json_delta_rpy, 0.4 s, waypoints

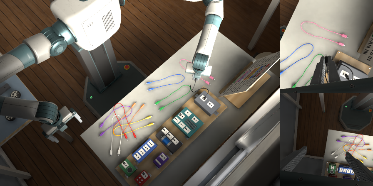R 394 -456 353, 0 0 -100, 0 100 0, 128. L 571 255 130, -7 11 -99, 82 57 0, 11. Base. Camera 937 -375 1589, -33 21 -92, 68 73 -7

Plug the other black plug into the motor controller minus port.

{"right": {"position": {"x": 0.0, "y": 0.0, "z": 0.1}}, "left": {"position": {"x": 71.2, "y": -108.5, "z": 15.0}, "rotation": {"roll": -25.2, "pitch": -16.3, "yaw": 0.5}, "grip": 0.00}, "base": {"forward": 0.0, "left": 0.1, "turn_left": 0.0}}
